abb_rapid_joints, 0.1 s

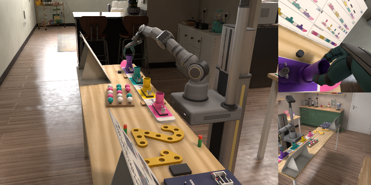R joints 46 53 -53 56 72 67 -64, 322 -533 111, -1 -1 -100, 85 -52 -1, 36, tips 13 14 104, 17 62 105, 4 63 106. Torso joints 428. Base. Camera 781 1327 589, -26 -89 -36, -96 27 2
MoveAbsJ [45.7,52.6,-53.2,56.4,71.6,67.2,-64.1], vmax, fine, tool0;
g_MoveTo 35.6;
Set_thumb [12.7,14.3,104.4];
Set_index [17.4,62.3,105.0];
Set_middle [3.7,62.8,105.6];
Set_torso [428.4];
Set_base [0.0,0.0,0.0];

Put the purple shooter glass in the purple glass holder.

MoveAbsJ [45.4,53.3,-52.5,58.2,72.2,65.4,-65.8], vmax, fine, tool0;
g_MoveTo 20.5;
Set_thumb [12.9,22.4,103.4];
Set_index [17.2,56.7,104.1];
Set_middle [3.9,59.5,105.0];
